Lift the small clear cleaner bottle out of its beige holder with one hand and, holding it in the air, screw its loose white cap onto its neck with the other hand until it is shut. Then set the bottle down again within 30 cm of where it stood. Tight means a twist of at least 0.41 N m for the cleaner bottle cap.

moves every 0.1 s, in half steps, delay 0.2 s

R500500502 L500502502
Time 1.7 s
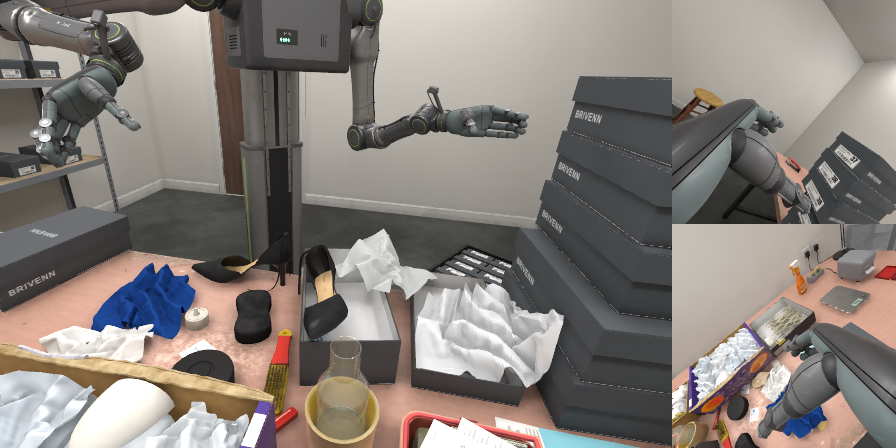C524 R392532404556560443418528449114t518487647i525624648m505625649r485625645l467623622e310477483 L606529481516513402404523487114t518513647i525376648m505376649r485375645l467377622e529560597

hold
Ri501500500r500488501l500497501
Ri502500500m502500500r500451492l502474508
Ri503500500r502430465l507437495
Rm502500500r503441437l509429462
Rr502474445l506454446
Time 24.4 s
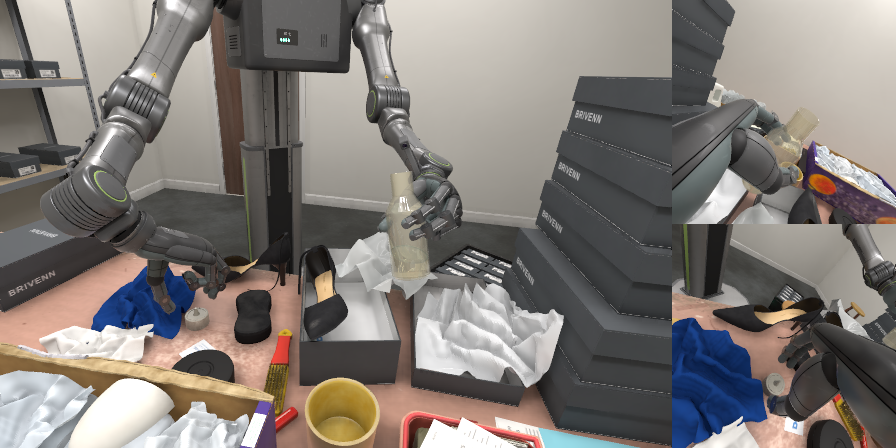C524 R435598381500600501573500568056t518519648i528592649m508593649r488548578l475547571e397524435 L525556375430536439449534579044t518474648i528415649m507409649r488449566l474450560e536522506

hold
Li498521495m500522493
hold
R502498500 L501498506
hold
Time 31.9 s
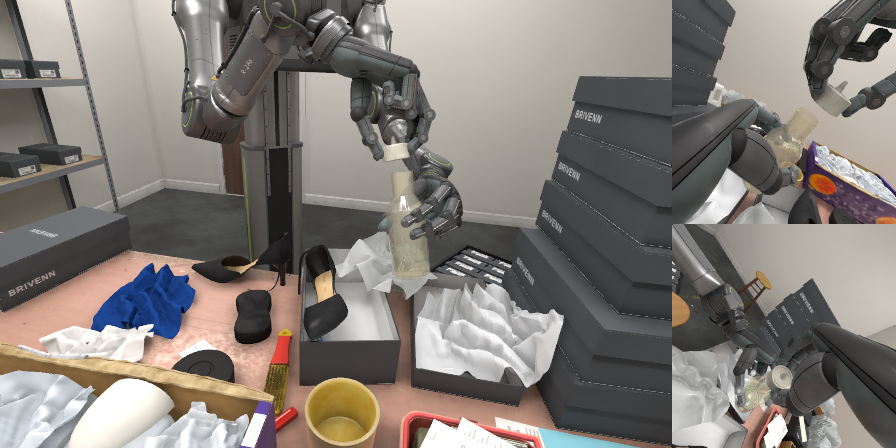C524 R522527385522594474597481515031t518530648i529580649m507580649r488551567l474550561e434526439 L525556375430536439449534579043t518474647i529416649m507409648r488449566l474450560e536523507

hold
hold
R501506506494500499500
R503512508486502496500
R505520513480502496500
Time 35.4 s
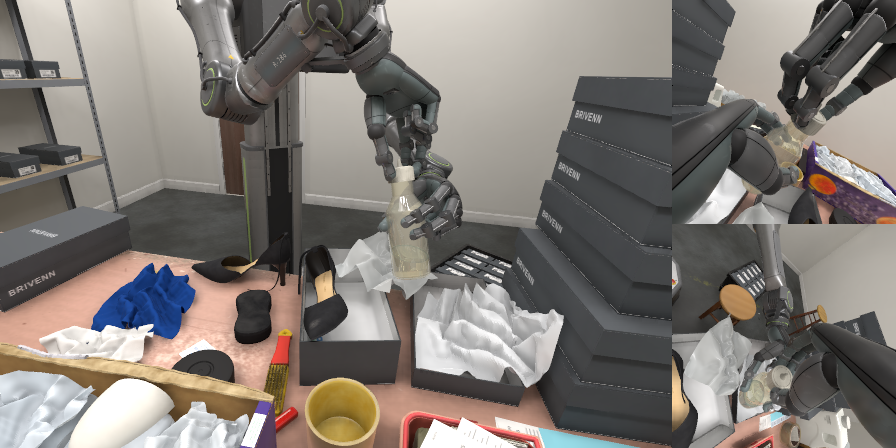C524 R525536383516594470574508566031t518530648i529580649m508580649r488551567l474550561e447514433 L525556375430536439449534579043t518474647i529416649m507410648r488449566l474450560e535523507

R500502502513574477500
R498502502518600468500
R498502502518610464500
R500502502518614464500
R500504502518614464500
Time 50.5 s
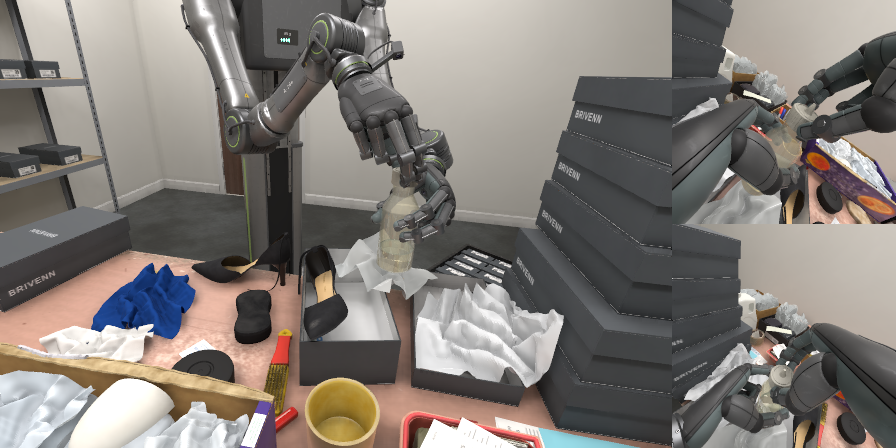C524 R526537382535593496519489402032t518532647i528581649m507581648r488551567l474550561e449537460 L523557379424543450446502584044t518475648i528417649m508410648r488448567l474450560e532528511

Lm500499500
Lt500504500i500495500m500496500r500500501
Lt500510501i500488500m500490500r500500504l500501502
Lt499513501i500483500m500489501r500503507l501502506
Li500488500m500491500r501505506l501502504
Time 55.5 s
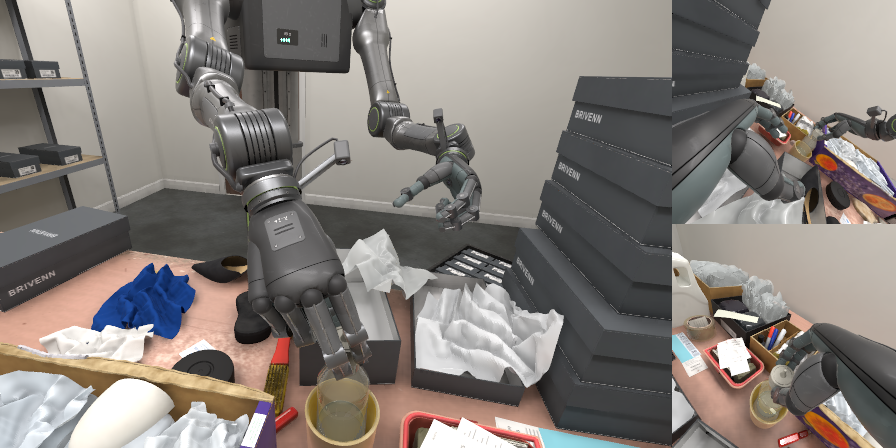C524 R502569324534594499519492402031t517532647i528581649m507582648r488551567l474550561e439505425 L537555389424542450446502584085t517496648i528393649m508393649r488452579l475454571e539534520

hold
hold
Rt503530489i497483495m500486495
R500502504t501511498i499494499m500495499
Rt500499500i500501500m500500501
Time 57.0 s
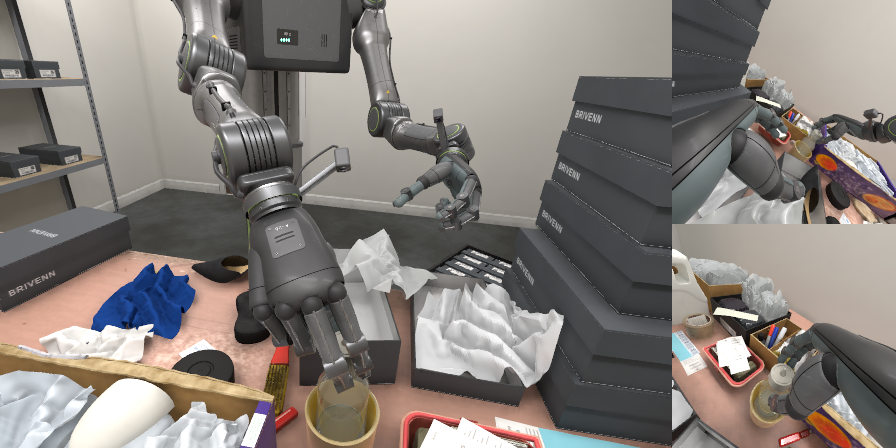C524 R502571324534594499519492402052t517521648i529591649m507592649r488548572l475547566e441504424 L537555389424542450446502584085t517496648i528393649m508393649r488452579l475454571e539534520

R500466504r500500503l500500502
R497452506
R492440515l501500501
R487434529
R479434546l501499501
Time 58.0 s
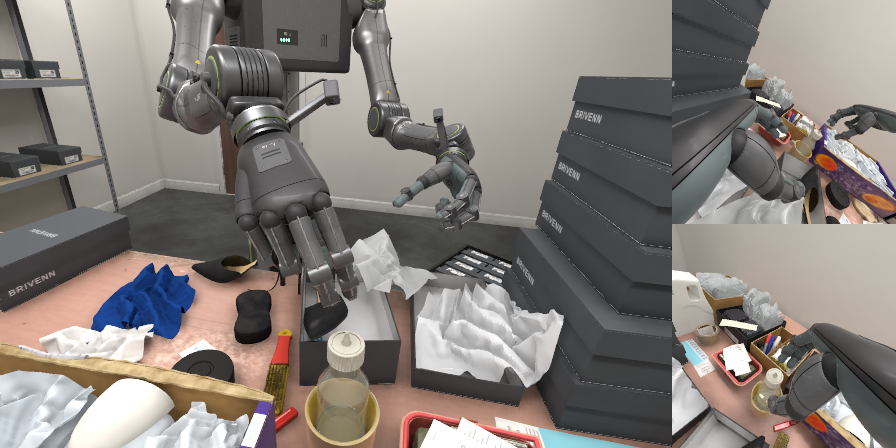C524 R498551334534594498519491402056t517519648i529592649m507593649r488548578l475546571e427517430 L537555389424542450446502584085t517496648i528393649m508393649r488452579l475454571e539534520

R486470533
R494488517
hold
R500500504
hold
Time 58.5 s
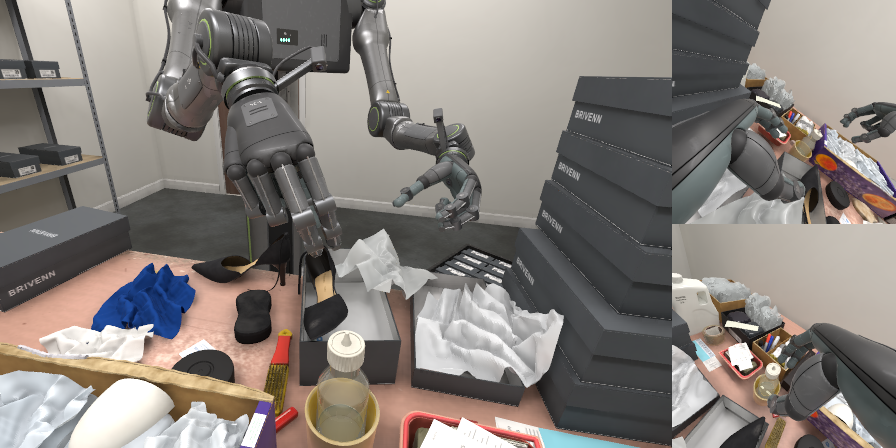C524 R494543342534594498519492402056t517519648i529592649m507593649r488548578l475546571e420522433 L537555389424542450446502584085t517496648i528393649m508393649r488452579l475454571e539534519

hold
hold
hold
hold
hold
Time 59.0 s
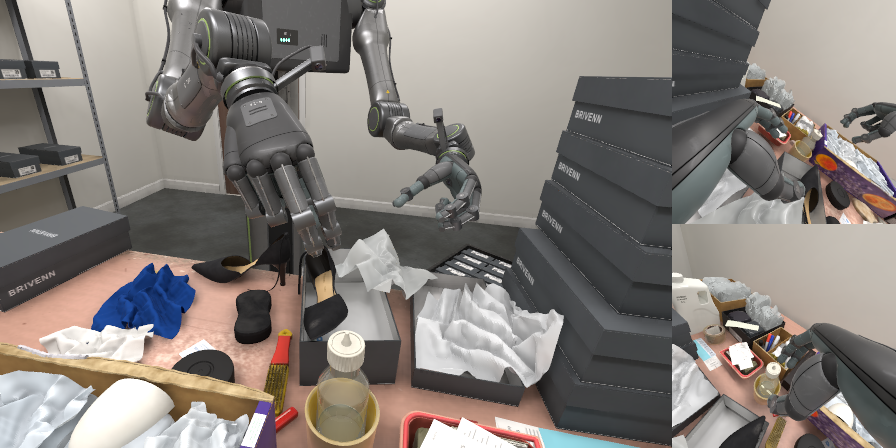C524 R494543342534594499519492402056t517519648i529592649m507593649r488548578l475546571e420522433 L537555389424542450446502584085t517496648i528393649m508393649r488452579l475454571e539534519

hold
hold
hold
hold
hold
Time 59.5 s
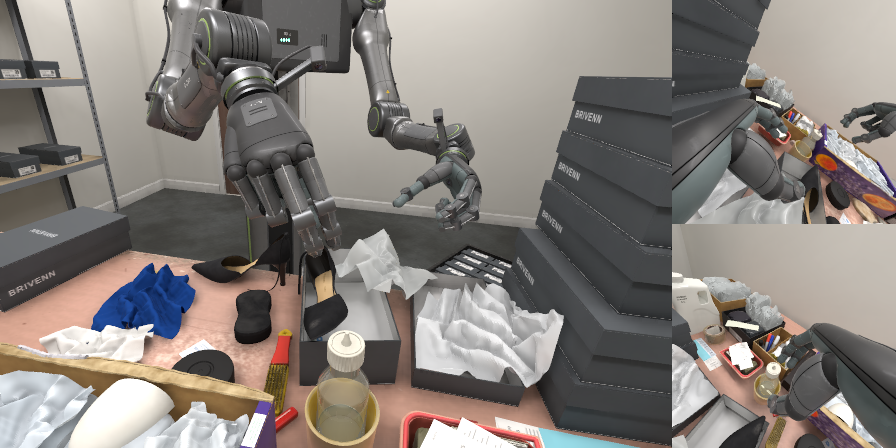C524 R494543342534594499519492402056t517519648i529592649m507593649r488548578l475546571e420522433 L537555389424542450446502584085t517496648i528393649m508393649r488452579l475454571e539534519

done
